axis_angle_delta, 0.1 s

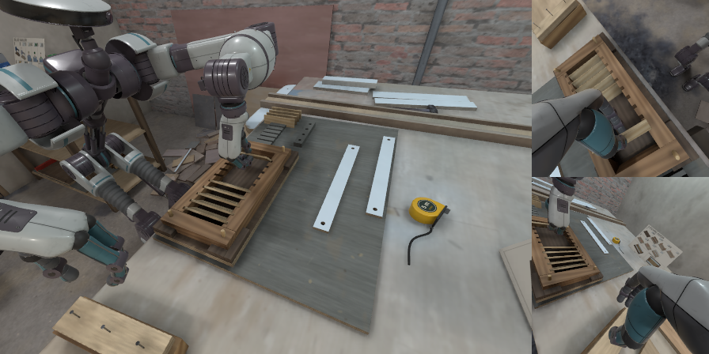R 655 -438 184, 0 0 -100, 86 51 0, 53, tips 21 21 153, 30 94 155, 6 95 155. L 654 34 95, 3 63 -78, -1 78 63, 0, tips 21 -48 152, 29 -69 155, 6 -69 154. Base. Camera 1013 -480 525, -38 66 -65, 89 44 -8

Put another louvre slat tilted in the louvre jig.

right position: 0.0 0.0 0.0; gripper: 5.3; thumb: 0.0 0.0 0.0; index: 0.0 0.0 0.0
left position: 0.2 0.8 -1.1; rotation: 0.39 0.68 0.62 3.2; gripper: 0.0; thumb: 0.3 -2.1 -0.8; index: 0.0 1.5 -0.6; middle: 0.0 0.8 -0.4
base: 0.0 0.0 0.0
